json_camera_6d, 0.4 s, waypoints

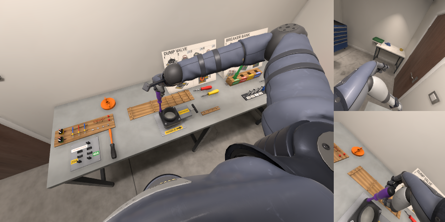R -37 -95 646, 2 52 85, -50 -73 46, 20, tips 15 27 124, 24 65 126, 6 59 124, -10 43 56, -22 42 51. L -506 -2 180, -65 -15 74, 63 -65 42, 96, tips 15 12 123, 21 -106 124, 4 -106 125, -13 -107 122, -28 -104 102. Base. Head -22 57. Camera 1614, 0 -54 -84
{"right": {"position": [-0.037, -0.095, 0.646], "rotation": [-0.865, 0.435, -0.249, -0.501, -0.734, 0.459], "gripper": 0.020, "thumb": [0.015, 0.027, 0.124], "index": [0.024, 0.065, 0.126], "middle": [0.006, 0.059, 0.124], "ring": [-0.010, 0.043, 0.056], "little": [-0.022, 0.042, 0.051]}, "left": {"position": [-0.506, -0.002, 0.180], "rotation": [-0.419, -0.742, -0.524, 0.630, -0.653, 0.420], "gripper": 0.096, "thumb": [0.015, 0.012, 0.123], "index": [0.021, -0.106, 0.124], "middle": [0.004, -0.106, 0.125], "ring": [-0.013, -0.107, 0.122], "little": [-0.028, -0.104, 0.102]}, "base": [0.000, 0.000, 0.000], "head": [-0.390, 1.000]}

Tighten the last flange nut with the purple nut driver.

{"right": {"position": [-0.039, -0.096, 0.646], "rotation": [-0.443, 0.762, -0.471, -0.896, -0.379, 0.230], "gripper": 0.005, "thumb": [0.018, 0.049, 0.117], "index": [0.022, 0.049, 0.121], "middle": [0.006, 0.052, 0.121], "ring": [-0.010, 0.042, 0.056], "little": [-0.021, 0.041, 0.051]}, "left": {"position": [-0.506, -0.001, 0.180], "rotation": [-0.419, -0.741, -0.524, 0.630, -0.654, 0.420], "gripper": 0.096, "thumb": [0.015, 0.012, 0.123], "index": [0.021, -0.106, 0.124], "middle": [0.004, -0.106, 0.125], "ring": [-0.013, -0.107, 0.122], "little": [-0.028, -0.104, 0.102]}, "base": [0.000, 0.000, 0.000], "head": [-0.388, 0.998]}
